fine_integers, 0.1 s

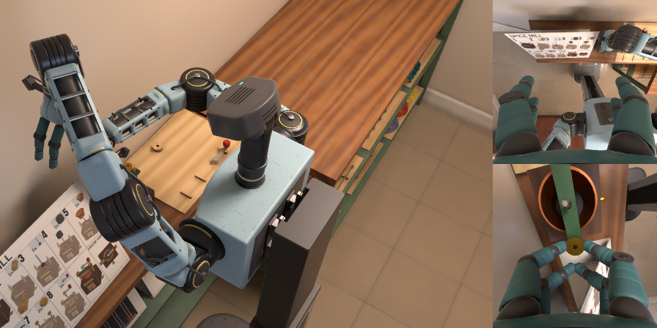R 451 53 169, 0 -1 -100, -98 18 0, 18, tips 18 -17 130, 19 17 131, -19 5 126, -19 -5 126. L 376 214 583, 0 0 -100, 0 -100 0, 112, tips 19 66 131, 19 -66 131, -19 -66 131, -19 66 131. Base. Camera -318 835 1572, 27 -59 -76, -85 -51 9
45083,5253,16943,20033,-24038,121,1776,1803,-1657,12990,1857,1739,13055,-1857,515,12648,-1857,-532,12650,37594,21351,58307,31397,24,-3,11170,1857,6609,13105,1857,-6608,13104,-1857,-6607,13105,-1857,6612,13102,0,0,0

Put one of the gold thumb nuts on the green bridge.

45125,5244,16586,19729,-24312,-5,324,1838,275,12110,1757,-1358,11355,-1857,-1221,11636,-1857,1209,11638,37579,21330,58313,31404,24,-22,11170,1857,6609,13105,1857,-6608,13104,-1857,-6607,13105,-1857,6613,13102,4,-4,0
